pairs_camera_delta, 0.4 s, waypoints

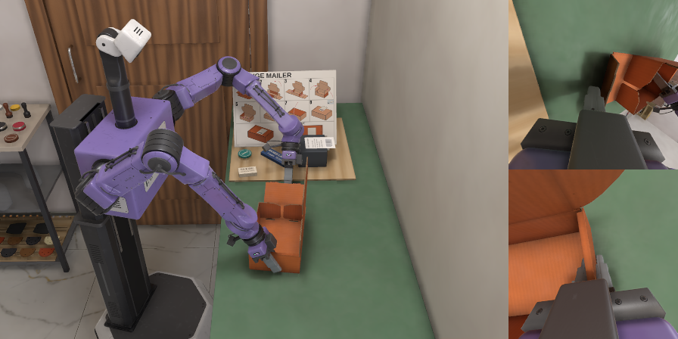R 67 294 1559, 50 73 46, -14 59 -79, 14. L 122 57 1845, -7 100 -1, -13 -1 -99, 0. Base. Camera 2000, -3 -80 -60

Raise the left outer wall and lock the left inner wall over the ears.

R: position x=+3 y=+6 z=+5 rotation rx=-0.2 ry=+0.5 rz=-0.6 grip=-2 | L: position x=-6 y=+28 z=-40 rotation rx=-11.1 ry=-0.7 rz=+1.2 grip=+20 | base forward=+0 left=+0 turn_left=+0.0
